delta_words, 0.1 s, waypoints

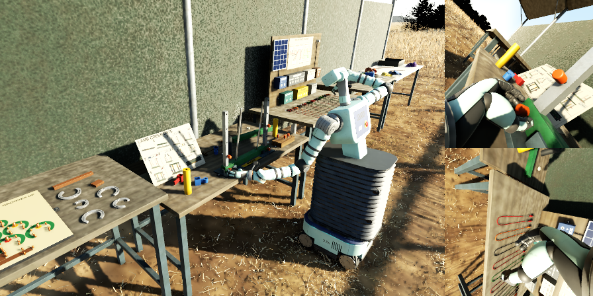R 973 533 2290, 52 69 50, -85 35 40, 52, tips 13 7 105, 20 72 106, 5 72 105. L 39 849 1551, -71 -5 71, 71 0 71, 33, tips 12 -16 104, 20 -62 106, 5 -62 105. Base. Camera 883, -1 41 91, 100 2 0

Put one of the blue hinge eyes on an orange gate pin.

R away 1 tipaway 0 open 1t500499500i500500500m500500500 L right 2 near 2 tipright 1 close 1t500501500i500501500m500500500 B500500500
